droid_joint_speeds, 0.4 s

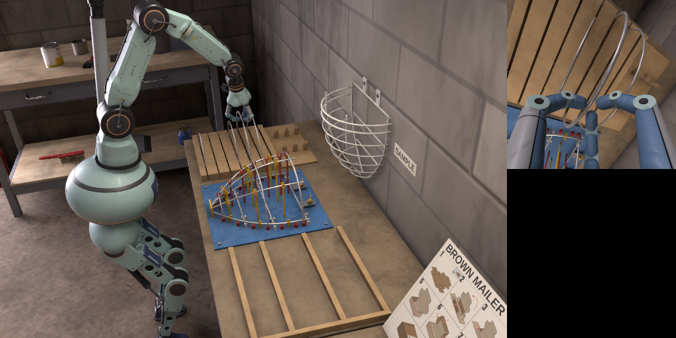R joints -11 16 113 12 36 2, 445 122 970, 11 17 -98, 99 -1 11, 16, tips 0 -16 133, 14 8 133, -13 8 132. Torso joints 268. Base. Camera 180 -1699 1871, 13 84 -53, 98 -20 -7

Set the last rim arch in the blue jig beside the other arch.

[0.00, 0.00, 0.00, 0.00, 0.00, 0.00, 0.96, 0.000, 0.015, -0.002, -0.009, -0.010, 0.001, 0.010, -0.007, 0.001, 0.000, 0.000, 0.000, 0.000]
